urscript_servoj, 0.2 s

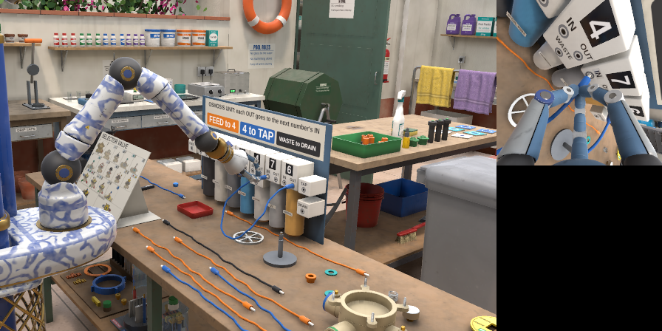R joints 12 29 -8 108 127 18 -74, 683 -150 214, 81 -5 -58, 24 -88 41, 2, tips 0 -9 146, 6 4 144, -9 7 147. Torso joints 517. Base. Camera -481 -1533 741, 61 75 -26, 78 -62 4
servoj([0.2054, 0.5126, -0.1404, 1.8867, 2.2088, 0.3225, -1.2968])
rq_move(251)
set_thumb([0.000, -0.009, 0.146])
set_index([0.006, 0.004, 0.144])
set_middle([-0.009, 0.007, 0.147])
set_torso([0.517])
set_base([0.000, 0.000, 0.0000])

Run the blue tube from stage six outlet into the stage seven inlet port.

servoj([0.2129, 0.5288, -0.1249, 1.8541, 2.1862, 0.3060, -1.2718])
rq_move(255)
set_thumb([0.000, -0.004, 0.144])
set_index([0.005, 0.003, 0.144])
set_middle([-0.002, 0.001, 0.144])
set_base([0.000, 0.000, 0.0001])
